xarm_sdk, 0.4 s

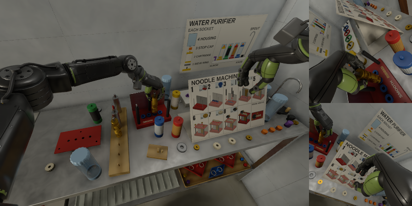R 424 -259 1175, 0 0 -100, 98 18 0, 22, tips 14 29 124, 24 66 126, 6 65 125, -10 41 66, -21 39 59. L 596 16 970, 8 1 -100, -30 95 -2, 22, tips 15 -28 124, 24 -65 125, 6 -64 125, -10 -43 56, -22 -42 51. Base. Head 2 43. Camera 106 1 1402, 72 2 -69, 3 -100 0
right.set_servo_cartesian([424.0, -258.9, 1174.6, -180.0, 0.1, 100.1])
right.set_gripper_position(191)
right.move_thumb(14.4, 29.0, 123.9)
right.move_index(24.2, 65.8, 125.8)
right.move_middle(6.3, 65.3, 125.2)
right.move_ring(-9.8, 40.5, 65.7)
right.move_little(-21.1, 38.8, 59.3)
left.set_servo_cartesian([595.6, 16.5, 970.0, -179.0, 4.3, -162.3])
left.set_gripper_position(193)
left.move_thumb(14.9, -27.8, 123.8)
left.move_index(23.6, -64.9, 125.2)
left.move_middle(5.7, -64.3, 125.2)
left.move_ring(-10.0, -43.1, 55.9)
left.move_little(-21.8, -41.9, 51.0)
base.move(0.0, 0.0, 0.0)
head.move(1.8, 43.5)

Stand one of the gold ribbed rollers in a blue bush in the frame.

right.set_gripper_position(192)
right.move_thumb(14.5, 28.9, 123.9)
right.move_ring(-9.9, 40.5, 64.8)
right.move_little(-20.6, 38.6, 58.7)
left.set_servo_cartesian([596.0, 16.5, 965.3, -178.9, 4.3, -162.3])
left.set_gripper_position(65)
left.move_thumb(16.6, -51.1, 116.2)
left.move_index(22.0, -53.3, 122.0)
left.move_middle(5.4, -52.5, 120.2)
left.move_ring(-10.0, -42.7, 55.8)
left.move_little(-21.2, -41.2, 51.1)
base.move(0.0, -0.2, 0.0)
